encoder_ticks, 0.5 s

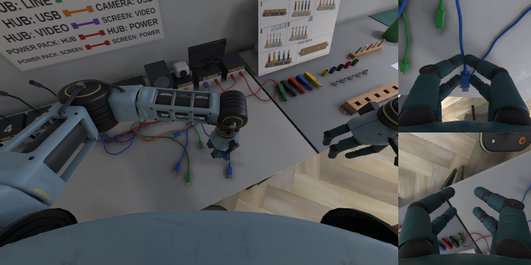R joints 77 108 -70 140 98 -92 -57, 288 -368 191, 0 0 -100, 0 100 0, 27, tips 18 -22 131, 19 22 131, -19 21 131, -19 -21 131. L joints 75 5 -93 99 -106 88 31, 340 -78 64, 0 0 -100, 44 -90 0, 0, tips 19 6 131, 19 -7 132, -19 -11 131, -19 14 131. Torso joints 667. Base. Head 0 60. Camera 119 -3 570, 50 0 -87, 0 -100 0
2919,3278,1257,3637,3167,1004,1396,27,18,-22,131,19,22,131,-19,21,131,-19,-21,131,2901,2101,991,3171,846,3049,2397,0,19,6,131,19,-7,132,-19,-11,131,-19,14,131,667,0,0,2048,2047,2732

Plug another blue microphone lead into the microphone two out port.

2919,3278,1257,3637,3167,1004,1396,27,18,-22,131,19,22,131,-19,21,131,-19,-21,131,2932,2340,1094,3340,908,3128,2759,0,19,-27,106,19,39,88,-19,33,93,-19,-31,94,667,0,0,2048,2047,2731
